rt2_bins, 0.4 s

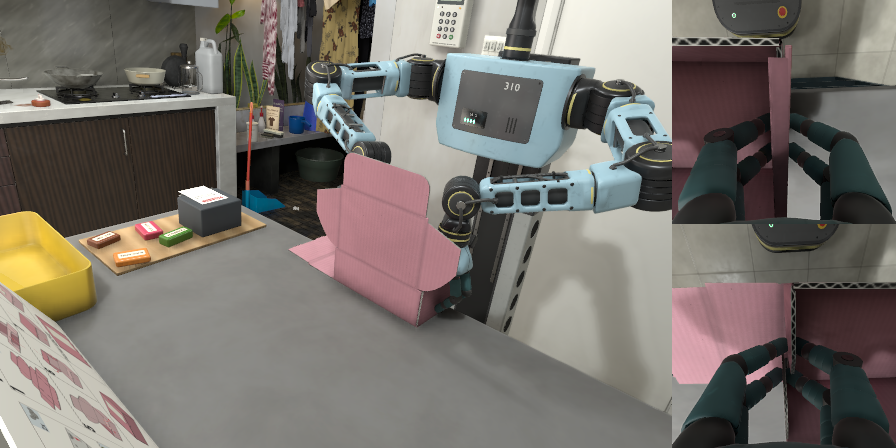R 444 -109 862, 10 5 -99, 4 100 5, 0, tips 18 -1 128, 19 12 128, -19 6 127, -19 -6 127. L 459 115 848, 0 0 -100, 6 100 0, 7, tips 18 10 128, 19 -14 129, -19 -14 129, -19 9 129. Base. Camera 1186 432 1334, -71 -58 -40, -66 75 8

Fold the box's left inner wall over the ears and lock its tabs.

0 128 128 128 128 128 128 255 128 128 128 128 128 128 128 128 128 128 128 128 128 128 128 128 128 128 181 128 139 130 128 120 129 128 119 130 128 141 130 128 128 128
